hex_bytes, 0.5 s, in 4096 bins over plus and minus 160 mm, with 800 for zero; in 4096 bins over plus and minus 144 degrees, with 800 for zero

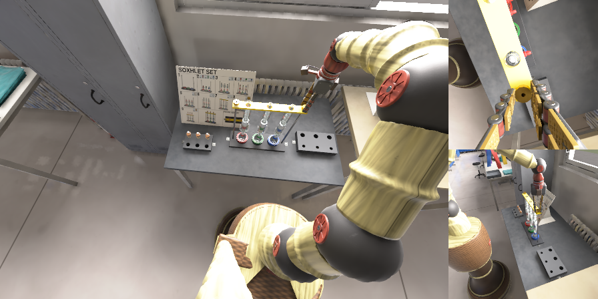R 372 628 504, 0 100 0, 37 0 93, 25. Base. Camera 1737, 0 91 42, 100 0 0

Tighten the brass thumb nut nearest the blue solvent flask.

8087F78017FD7FFB25DFF800800800
